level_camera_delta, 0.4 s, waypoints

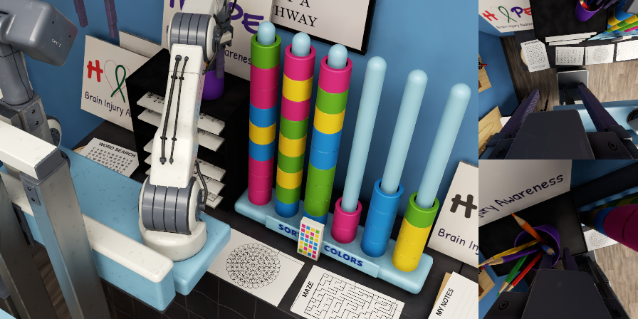R -59 952 1310, -3 100 5, 56 6 -82, 20. L -327 752 1206, 0 100 0, 86 0 -52, 80. Camera 1427, 0 70 71, 100 0 0

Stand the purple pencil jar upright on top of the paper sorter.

R504396484500500500500 L500500500
